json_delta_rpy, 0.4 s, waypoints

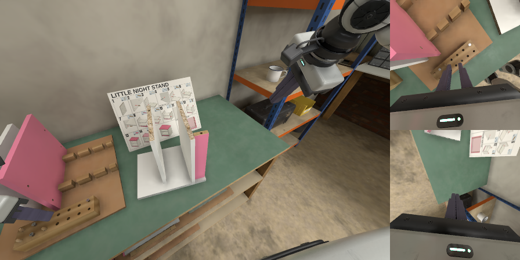R 460 -361 362, 46 -14 -87, 88 -3 47, 0. L 389 377 127, 17 -6 -98, -29 -96 1, 22. Base. Head -15 43. Camera 150 -21 592, 70 -19 -69, -26 -97 0

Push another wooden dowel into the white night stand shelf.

{"right": {"position": {"x": -0.1, "y": 0.0, "z": -0.1}, "grip": 0.04}, "left": {"position": {"x": -7.5, "y": 25.0, "z": -29.7}, "rotation": {"roll": 0.8, "pitch": 0.5, "yaw": 0.7}}, "base": {"forward": 0.1, "left": -0.1, "turn_left": 0.0}}
